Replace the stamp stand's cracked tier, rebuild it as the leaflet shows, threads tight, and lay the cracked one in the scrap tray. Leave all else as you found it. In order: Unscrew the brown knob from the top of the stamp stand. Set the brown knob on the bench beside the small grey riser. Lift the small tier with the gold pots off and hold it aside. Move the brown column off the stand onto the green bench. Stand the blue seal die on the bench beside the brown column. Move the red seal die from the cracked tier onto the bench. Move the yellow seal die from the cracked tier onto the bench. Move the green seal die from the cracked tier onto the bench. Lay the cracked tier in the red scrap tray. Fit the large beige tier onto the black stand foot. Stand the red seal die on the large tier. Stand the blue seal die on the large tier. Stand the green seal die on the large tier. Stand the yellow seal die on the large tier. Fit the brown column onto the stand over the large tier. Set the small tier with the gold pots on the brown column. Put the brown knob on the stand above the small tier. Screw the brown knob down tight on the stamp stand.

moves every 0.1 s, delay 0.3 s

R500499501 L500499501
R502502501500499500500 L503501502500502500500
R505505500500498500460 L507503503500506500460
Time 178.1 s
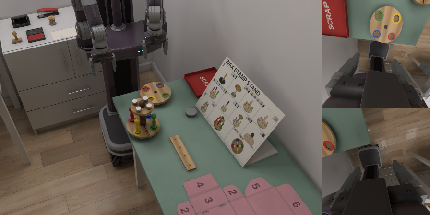C545 R428786595500600500405500469094e406681643 L492770610500600499405499469094e491679672

R511511500500495500460 L514507506500513500460
R517518500500492500464 L523511510500520500478
R523525499500490500500 L531515513500527500500
R529531498500488500500 L537518515500532500500
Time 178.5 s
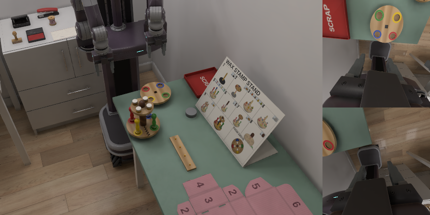C545 R429788595500600500406500466054e407681641 L494771611500600499403499475054e491679672

R529531499500487499500 L540519515500534500500
R525527499499488499500 L540520516500535500500
R518519500499492499500 L540519517500534499500
R512513501500495499500 L540519517500535499500
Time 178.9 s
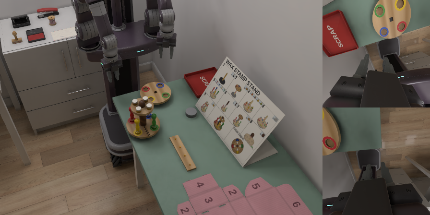C545 R440800595499600501412499452028e415685632 L508778617499600499401499517042e494680671

R506506500500497499500 L537518516500533499500
R502502500 L532516514500529499500
L525512511500522499500
L516507508500515499500
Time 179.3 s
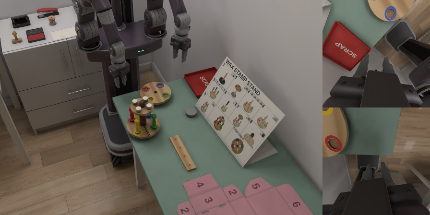C545 R447808595499600500418500442028e424691625 L526787624498600500423499564042e500681667

L509503504500508498500
hold
hold
hold
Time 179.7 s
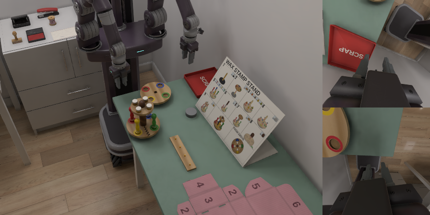C545 R448808595500600500419500442028e424691624 L535792628498600500444499583042e506683664

hold
hold
R499499501 L499499501
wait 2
R499498501 L499498501
R499495501e500496501 L499495501e500496500
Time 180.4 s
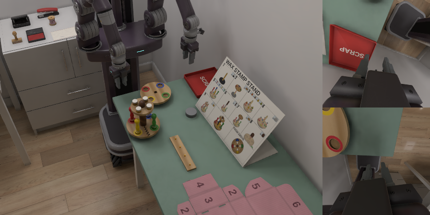C545 R447808595500600500419500442028e424691624 L536792628500600500445500584042e506684664

R500491501e500491500 L499491501e500491500
R500486501e501486499 L499486501e501486499
R499481501e501481499 L499481500e501481499
R499476500e499477501 L499476500e500478501
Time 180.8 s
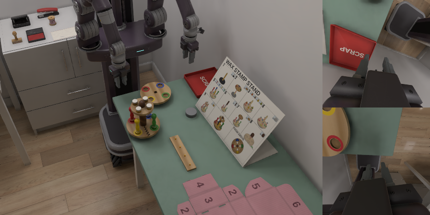C545 R447807595500600500419500442028e424690625 L536790628500600500445500584042e506683665

R499473500e498476503 L499472501e498477503
R499474501e498476503 L499473501e498477503
R499477501e500478501 L499477501e500478500
R500477501e500478501 L499477501e500478500
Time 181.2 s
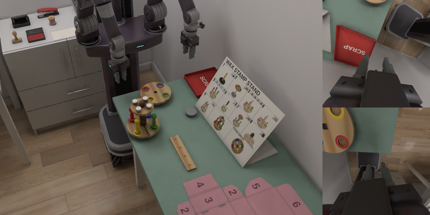C545 R448799595500600500419500442028e424682625 L536783628500600500445500584042e506675665

R500477501e500478500 L500477501e500478500
R499478501e500478500 L500478501e501478500
R499478500e500478499 L499478501e501478500
R499478500e501478499 L499477500e500478500
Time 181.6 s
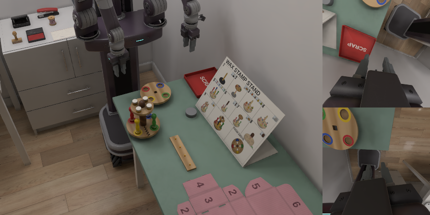C545 R448787595500600500419500442028e423672626 L536771628500600500445500584042e505665665

R499479501e501478500 L499478500e500479500
R499479501e500479500 L499479501e501479500
R499477501e500478501 L499478501e500478500
R499477501e500478500 L499477501e500478500
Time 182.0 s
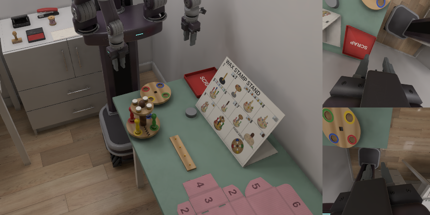C545 R448779595500600500419500442028e423663626 L536762628500600500445500584042e505655665

R499477501e500478500 L499477501e500478500
R499478500e501479500 L499478501e501478500
R500478500e501479499 L499478501e501478499
R500481501e502479498 L499480501e502479498
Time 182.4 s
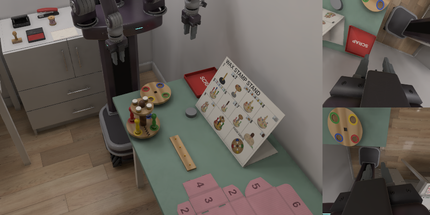C545 R447768595500600500419500442028e423653626 L536752628500600500445500584042e505646665

R499486501e503482496 L499485500e503482497
R499491501e502489498 L499491501e502489497
hold
hold
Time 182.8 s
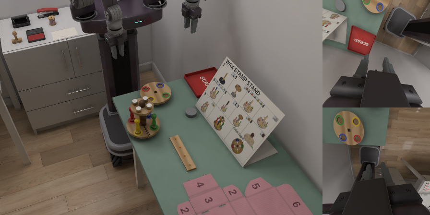C545 R448760595500600500419500442028e423644625 L536744628500600500445500584042e505636665

hold
hold
hold
B500499500
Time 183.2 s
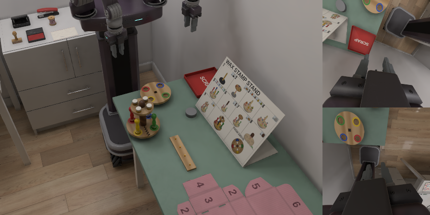C545 R448758595500600500419500442028e424641625 L536742628500600500445500584042e506634664

B501494499
L499498500 B503484497
B505472495
B506462493
B507453492
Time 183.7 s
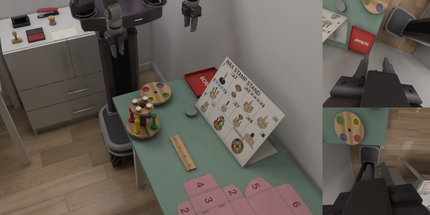C545 R447758594500600500419500442028e423641624 L535742628499600500445500584042e505634664

L497499500500500500500 B508445491
B509440489
B510437488
B510435488
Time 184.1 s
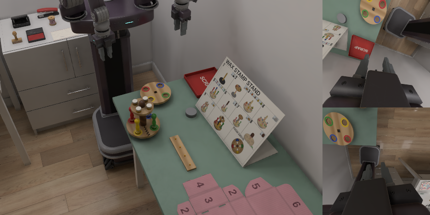C545 R431758587500600500417500444028e408641617 L520742618500600500447500585042e490633656

B510434489
R498499501 B510436489
B510441490
B509447490
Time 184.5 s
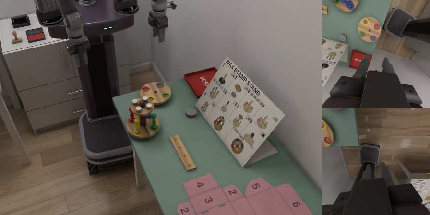C545 R403758575500600500416500446028e381641606 L493742603499600500450500587042e465634641

B507455492
B505464494
B504474495
B503484497
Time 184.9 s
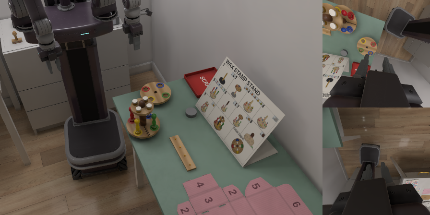C545 R375758564500600500414500449028e355641596 L466742589500600500453500588042e440634629

B503494498
B509498497
B522497493
L500500498 B535495489
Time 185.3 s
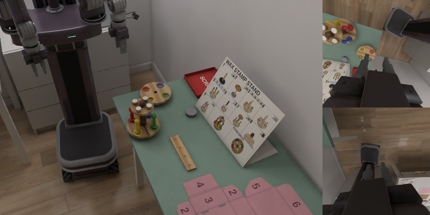C545 R362758560500600500413500450028e343641592 L454742584500600500454500589042e429634623

B546493486
B553491483
B557490482
B555491482
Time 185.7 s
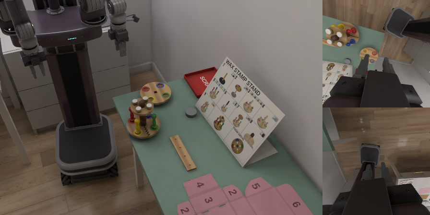C545 R362757553500600499412499452028e342641584 L454742575499600499456500590042e429634613

B550492484
B542494487
B530496490
B517497494
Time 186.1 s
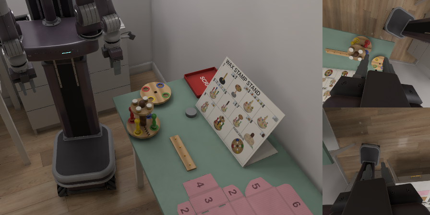C545 R358758526500600501410500457028e340641561 L450742544499600500460499592042e428634586

hold
hold
hold
hold
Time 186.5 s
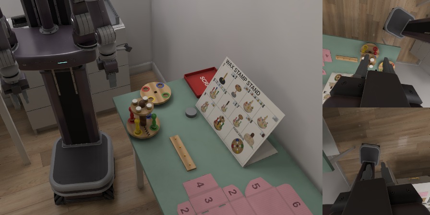C545 R355758513500600501408500460028e338641548 L448742527499600501463499593042e426633571

hold
hold
hold
hold
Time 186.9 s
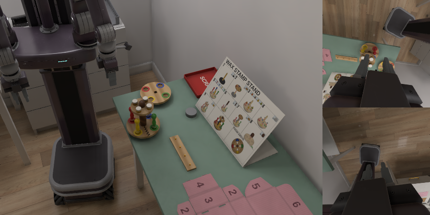C545 R355758515500600500409500460028e338641548 L448742529499600500463500593042e426634570

hold
L504503502500504500500
L511509502500510500500
L520517503500517500500
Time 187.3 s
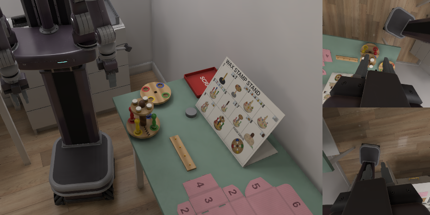C545 R355758513500600500408500460028e338641548 L448742528499600500463499593042e426634570

L528524504499524500500
L536531505499532500500
L541534506499536499500
L540534506499535499500
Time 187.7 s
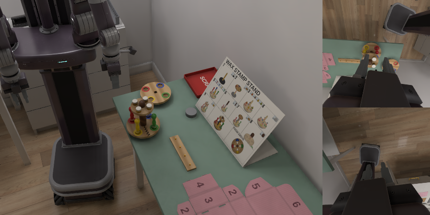C545 R355758514500600500408500460028e338641548 L453746529499600501477499597042e430636567

L535530506499531499500
L526523505499523499500
L517515503499516498500
L508507502499508498500
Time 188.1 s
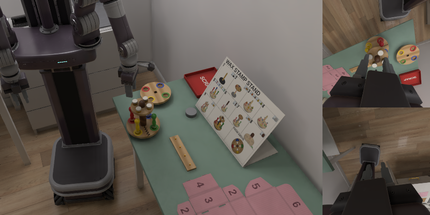C545 R355758514500600500408500460028e338641548 L470761531499600500526500597042e445644558

L502502502
L499500501
L499499501500501500500
hold
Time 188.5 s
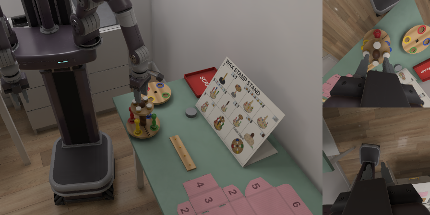C545 R355758514500600500409500460028e338641548 L478768532500600499550501587042e452650556

L499499501
hold
hold
L498498501
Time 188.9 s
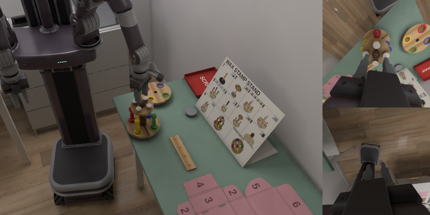C545 R355758514500600500409500460028e338641548 L478768532500600499550501586042e453651556

hold
L498499501
hold
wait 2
R499499499
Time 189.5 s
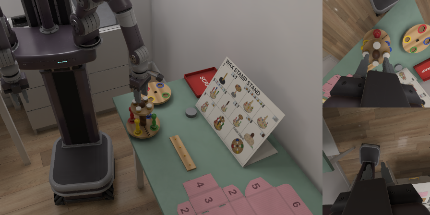C545 R355758514500600500409500460028e338641548 L478768532500600499550501586042e452650556

R502500493497500500500
R509500481492500499500
R519499466486499498500
R531496454481498495500
R548492447478496490500e516507491
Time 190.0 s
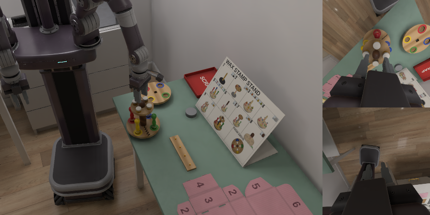C545 R356758511500600497409499460028e338641547 L478768532500600499550501586042e452650556

R567486447477494483500e520508489 Le500499499
R588480455478491476500
R606476471483487469500
R618474495492483464500e531517489
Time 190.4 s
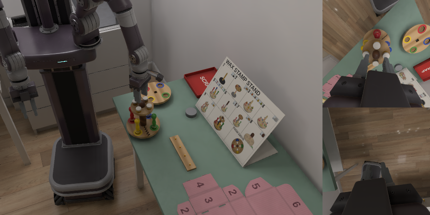C545 R373756490511595470410497457028e344644544 L478768532500600499550501586042e453650556

R623481525505478461500e532528488
R611493548517476462500e534537485
R584507559528478466500e532546479
R555518556534482471500e527555477 Le501501500
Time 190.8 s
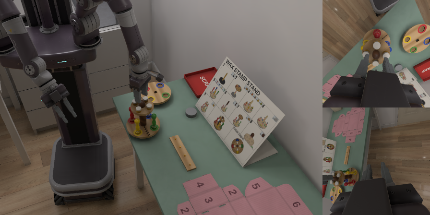C545 R414749481551576459422521441028e356650539 L478769532500600499550501586042e452650556

R531522547537486475500e521560477 Le502501500
R514521538536489478500e515561479 Le502500499
R503518531533491481500e510557484 Le503500499
R496515526528493485500e507551489 Le503500499
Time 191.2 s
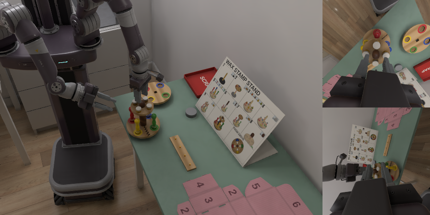C545 R452751503588548503462573443028e369669532 L478769532500600499550501586042e452651556

R493511521523494488500
R492507515517495491500
R493504509511496494500
R495501504505498497500
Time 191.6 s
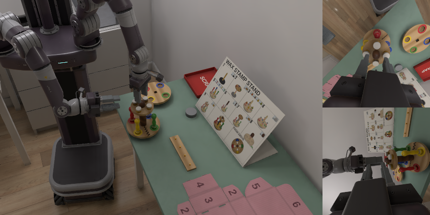C545 R455760518594512532492599486028e374692526 L478768532500600499550501586042e452650556

hold
R499499501
hold
hold
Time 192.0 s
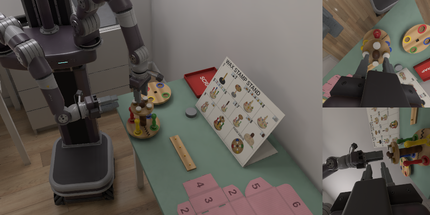C545 R453762521593500537500600500028e375701524 L478768532500600499550501586042e452650556

R500502501
R501507502
R504515503
R508525505
R510531505
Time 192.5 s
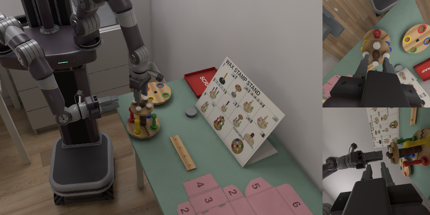C545 R453763521593500537500600500028e375702524 L478768532500600499550501586042e453650556

R511532506
R509527505
R505519504
R502511502
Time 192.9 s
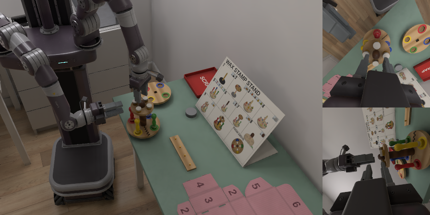C545 R457775522593500538500600500028e377713525 L478768532500600499550501586042e452650556

hold
hold
R499499501
hold
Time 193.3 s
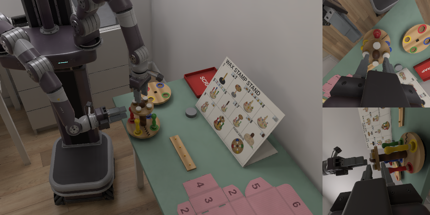C545 R460782524593500537500600500028e378723527 L478768532500600499550501586042e452650556

hold
R500500503501500500500 L499501501
R502501505 L499503501
R506501508 L500507501500500499500
R509501509501499500500 L500510501
R512501509 L499511501
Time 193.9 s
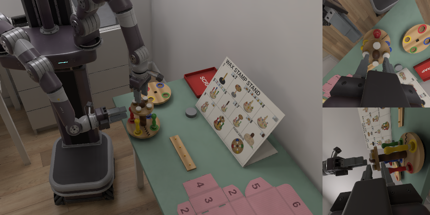C545 R460782524593500537500600500028e378724528 L478769532500600499550501586042e453650556

R514500508 L499510501
R513499507 L499506501
R510498506 L499503501
R506498504
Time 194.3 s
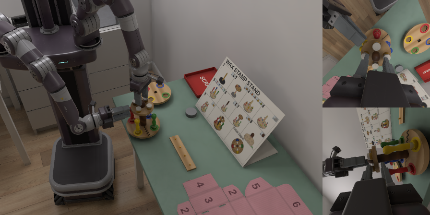C545 R463783527592500538500600502028e380726530 L478772532501600499550500586042e455653554

R504498503500501499472 L498499500500500500460
L498499500500500500460
R499500501500500500500 L499499501500500499460
R499499501 L499499501500499499490
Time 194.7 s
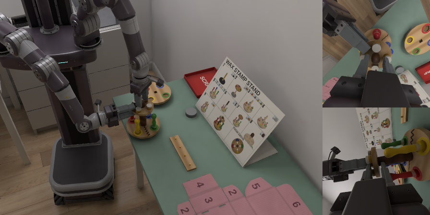C545 R469783529592500538500600502028e382728533 L478775532501600499550500586042e456655553

L499499501500494500490
L499499501500473500490
L499499501500451500500
L499500501500442500500
